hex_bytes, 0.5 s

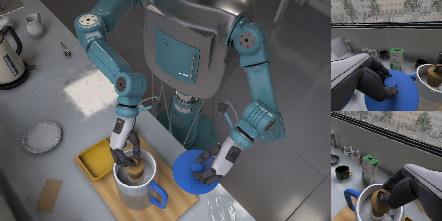R -73 799 397, 34 89 -30, -66 0 -75, 3, tips 15 37 123, 21 55 125, 4 56 125. L 113 778 365, -57 81 14, 20 -3 98, 23, tips 17 -26 124, 22 -65 125, 4 -62 125. Camera 1860, 2 81 59, 100 -3 0

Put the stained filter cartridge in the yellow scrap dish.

6158253D664A807B69FFF800800800800800800800800800800800800800800800EA37EE801801800800800800800800
